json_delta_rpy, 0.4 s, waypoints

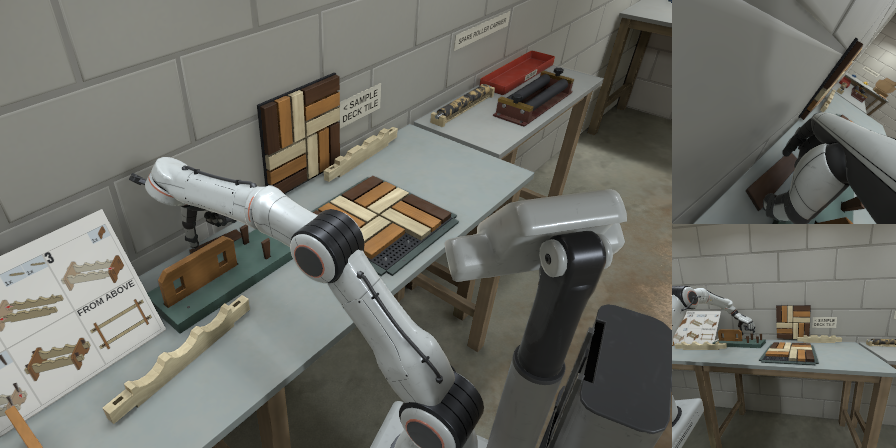R 777 -231 922, 15 -1 -99, 4 -100 2, 49, tips 22 18 177, 21 115 178, 8 62 105, -14 57 94, -30 56 85. Base. Camera -48 575 1787, 38 -69 -61, -88 -48 -1

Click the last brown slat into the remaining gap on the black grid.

{"arm": {"position": {"x": 8.8, "y": 8.7, "z": -13.3}, "rotation": {"roll": 0.2, "pitch": -0.9, "yaw": 0.7}, "thumb": {"thumb_x": -0.5, "thumb_y": 0.1, "thumb_z": 0.3}, "middle": {"middle_x": 0.0, "middle_y": 0.0, "middle_z": 0.1}, "little": {"little_x": 0.3, "little_y": 0.0, "little_z": 0.1}}, "base": {"forward": 0.1, "left": -0.2, "turn_left": 0.0}}
